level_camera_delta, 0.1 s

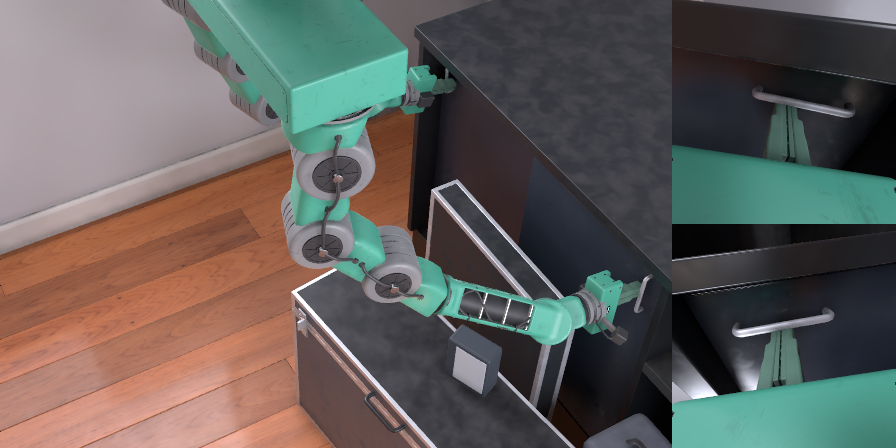R 597 1586 1345, 86 16 48, -7 98 -20, 0. L 283 1605 2000, 86 21 46, 25 -97 -2, 0. Base. Camera 2257, 0 72 69, 100 0 0

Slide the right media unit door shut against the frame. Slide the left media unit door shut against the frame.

R503500495500501500501 L498500502500499500501 B500500500
